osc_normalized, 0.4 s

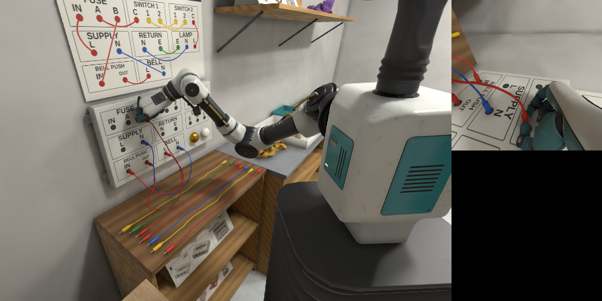R 584 -398 1122, 59 -46 -66, 62 79 1, 2, tips 18 34 106, 19 57 108, 7 45 64, -10 43 57, -22 42 52. Base. Camera 320 383 1404, -4 -88 -47, -100 4 0

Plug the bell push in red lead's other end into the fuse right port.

[-0.004, -0.003, -0.001, 0.000, 0.000, 0.000, 1.00, 0.001, 0.024, -0.012, 0.006, -0.026, -0.010, 0.000, 0.000, 0.000, 0.000, 0.000, 0.000, 0.000, 0.000, 0.000, 0.000, 0.000, 0.000]
